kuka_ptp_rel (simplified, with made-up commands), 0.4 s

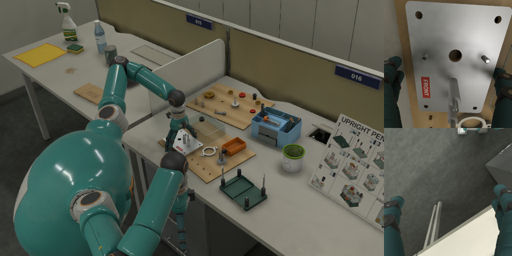R joints 134 100 -65 132 125 -102 -23, 343 -265 225, 0 0 -100, 0 100 0, 126, tips 0 -75 146, 12 74 147, -12 74 147. L joints 132 119 -113 135 -89 74 76, 351 383 22, 0 0 -100, 82 57 0, 126, tips 0 75 146, 12 -74 147, -12 -74 147. Torso joints 319. Base. Camera 389 -1113 1196, 1 81 -59, 100 -6 -7

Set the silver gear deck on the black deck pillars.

L: GRIP(123.1)
L: SET_thumb({thumb_x 0.0, thumb_y -7.2, thumb_z 0.2})
L: SET_index({index_x 0.0, index_y 1.9, index_z 0.0})
L: SET_middle({middle_x 0.0, middle_y 0.8, middle_z -0.3})
